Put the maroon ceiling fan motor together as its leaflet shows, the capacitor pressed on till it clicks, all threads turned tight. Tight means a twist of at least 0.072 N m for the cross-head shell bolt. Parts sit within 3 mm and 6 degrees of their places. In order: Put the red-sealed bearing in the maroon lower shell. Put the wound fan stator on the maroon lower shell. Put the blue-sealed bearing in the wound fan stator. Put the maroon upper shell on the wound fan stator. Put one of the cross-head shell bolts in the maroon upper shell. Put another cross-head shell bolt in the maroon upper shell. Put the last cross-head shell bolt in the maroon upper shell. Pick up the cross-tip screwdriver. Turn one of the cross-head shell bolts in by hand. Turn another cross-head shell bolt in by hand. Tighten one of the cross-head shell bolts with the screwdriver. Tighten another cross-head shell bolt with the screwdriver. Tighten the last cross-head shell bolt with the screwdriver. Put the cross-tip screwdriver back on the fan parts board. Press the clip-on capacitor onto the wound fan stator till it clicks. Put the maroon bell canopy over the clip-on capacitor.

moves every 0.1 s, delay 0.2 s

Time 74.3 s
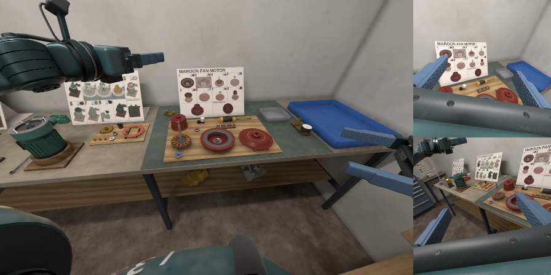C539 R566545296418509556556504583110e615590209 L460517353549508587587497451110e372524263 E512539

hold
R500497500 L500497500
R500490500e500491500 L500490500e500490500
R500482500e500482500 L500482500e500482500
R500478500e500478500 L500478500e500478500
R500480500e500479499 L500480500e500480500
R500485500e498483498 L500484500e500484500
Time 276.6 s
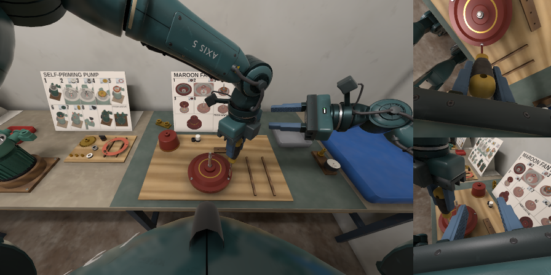C545 R546560329412528539530469590050e631557244 L520582313499600499563501578032e459489289 E500545

hold
hold
L500504500500523500500
L500504500500546500500
L500504500500554500500
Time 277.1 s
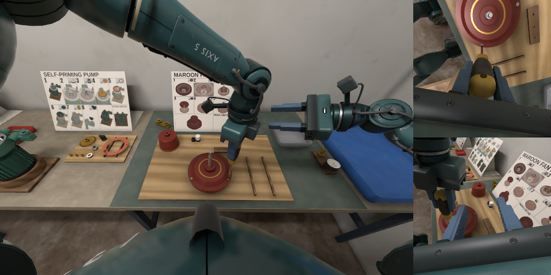C545 R546560329412528539530469590050e631557244 L520582313499600499564501577032e459491291 E500545

L500504500499555500500
L500504499499555500500
L500504499499555500500
L499504499499555500500
L499504499499555499500e492514509
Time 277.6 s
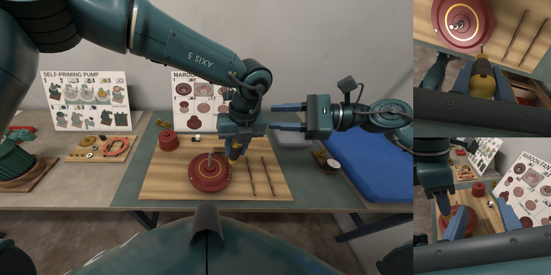C545 R546560329412528539530469590050e631557244 L521582313499600499599501487032e453498297 E500545

L499504499499555500500
L499504499499555500500
L499504499499556500500
L499504499499556500500
L499504499499555500500
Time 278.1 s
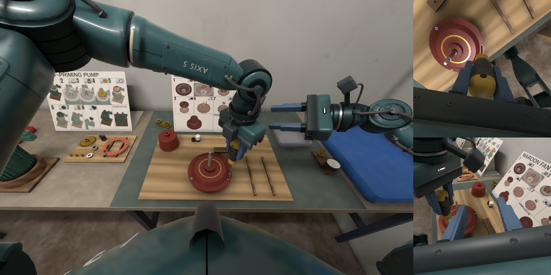C545 R546560329412528539530469590050e631557244 L521583312499600500542500409032e450505301 E500545

L499504500498555500500e495513505
L499504500498555500500
L499504499499555500500
L499504499499555500500
L499504500499555500500
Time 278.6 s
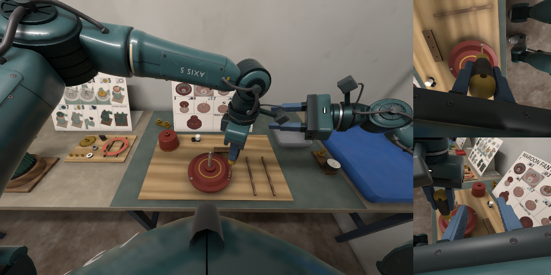C545 R546560329412528539530469590050e631557244 L520582312499600500445499416032e448511303 E500545

L499504500498555500500e497512504
L499504500499555500500e498510503
L499504500499555500500e498511503
L499504500499555501500e498511503
L499504501499555501500e499511503
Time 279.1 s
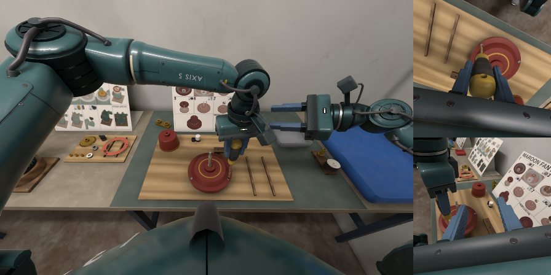C545 R546560329412528539530469590050e631557244 L520582312499600500400499502032e446516305 E500545

L499503501498550500500e498509502
L499499500499525500500
L499495499499495501500
L499494499499469501500
L500496500500453500500
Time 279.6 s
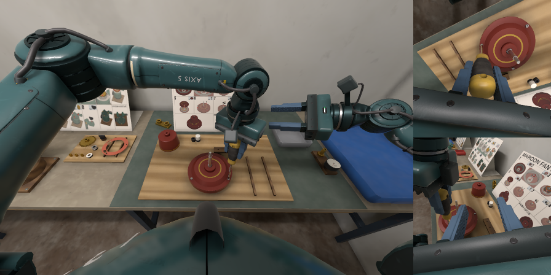C545 R546560329412528539530469590050e631557244 L520582312499600499416500555032e446518305 E500545

L500499500501447500500
L500500500500445500500
L501500499500445500500
L501500500500445500500e503487496
L500499500501445500500
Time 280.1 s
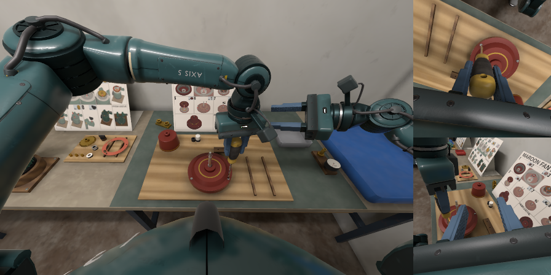C545 R546560329412528539530469590050e631557244 L520581312499600498407499462032e446514304 E500545

L500499500501445500500
L501500499500445500500
L501500500500445500500
L501499501500445500500
L500499500500445500500e505486494
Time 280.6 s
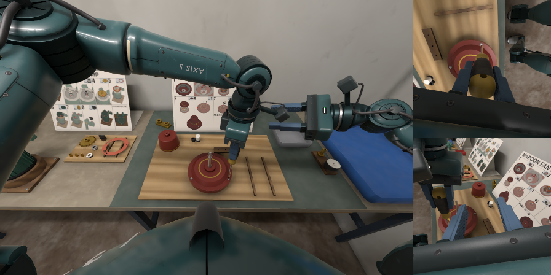C545 R546560329412528539530469590050e631557244 L520581312499600499485499401032e448508302 E500545

L500500500500445500500
L500500500500445501500
L500500501500445501500
L501499501501445500500
L500499501501445500500e508484490
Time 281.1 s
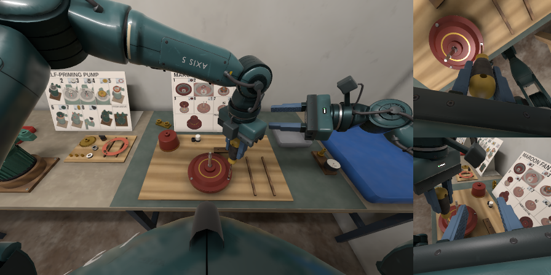C545 R546560329412528539530469590050e631557244 L521581312499600499578500437032e451501298 E500545

L500500500500445500500
L500500500500445500500
L500499501500445500500
L500499501500445500500
L499500500500448500500
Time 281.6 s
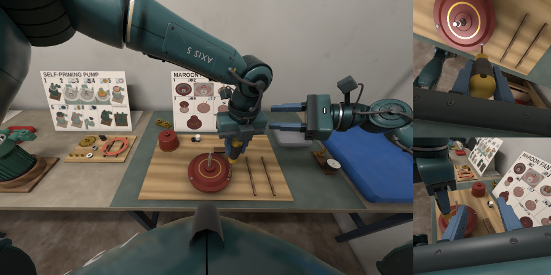C545 R546560329412528539530469590050e631557244 L521581313499600499594501535032e455493293 E500545

L499505500500460500500
L500509500500475501500
L500507500500488501500
L500504500500496500500
hold
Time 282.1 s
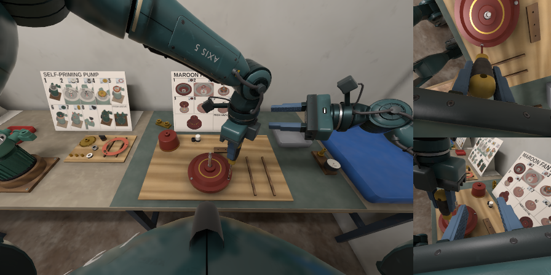C545 R546560329412528539530469590050e631557244 L520583313499600499555502584032e460490290 E500545

hold
L500504500500523500500
L500504500500546500500
L500504500500555500500
L499504500499555500500
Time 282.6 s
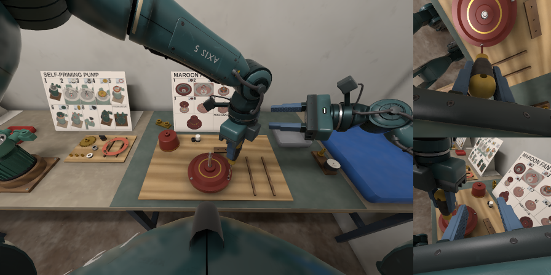C545 R546560329412528539530469590050e631557244 L521583313499600499578502563032e458492292 E500545

L500504500499555500500
L499504499499555500500
L499504499499555499500
L499504499499555499500
L500504499499555500500
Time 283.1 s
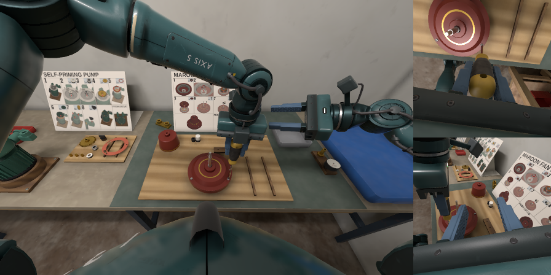C545 R546560329412528539530469590050e631557244 L521583313499600499595501468032e452500298 E500545

L500504499499556500500
L499504499499556500500e494514507
L499504499499555500500e494513506
L499504499499555500500e495514506
L499504500499555500500e495515506
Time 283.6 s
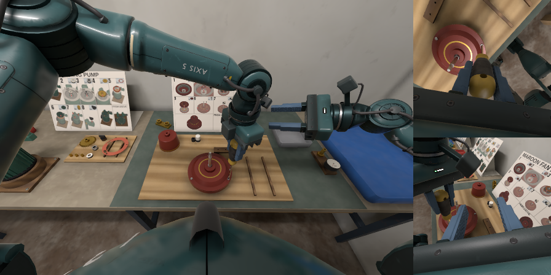C545 R546560329412528539530469590050e631557244 L521583312499600500523500403032e449507301 E500545

L498504500498555500500e495513505
L498504500498555500500
L499504499499555500500
L499504499499555500500
L499504500499555500500
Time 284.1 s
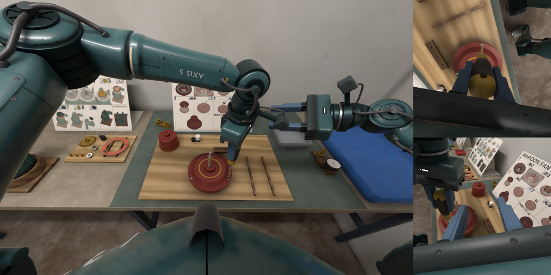C545 R546560329412528539530469590050e631557244 L520583312499600500430499429032e447513304 E500545

L499504500499555500500
L499504500499555501500e499511503
L499504500499555501500e499509502
L499504501498555500500e499509502
L499504501498550500500
